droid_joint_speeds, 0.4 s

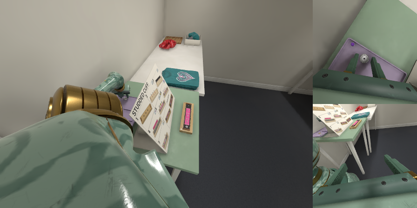R joints -39 41 11 129 -94 53 -94, 276 -215 71, 42 81 -42, 89 -45 3, 110. L joints -28 43 50 89 67 -87 -124, 218 729 32, 17 35 -92, 90 -43 0, 37. Torso joints 330. Base. Head 60 45. Camera 109 71 569, 35 62 -70, 87 -50 0

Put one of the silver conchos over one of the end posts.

[0.00, 0.00, 0.00, 0.00, 0.00, 0.00, 0.00, 0.00, 0.03, -0.03, -0.03, -0.05, -0.04, 0.09, -0.16, 0.67, 0.000, 0.000, 0.000, 0.000, 0.00, 0.00]
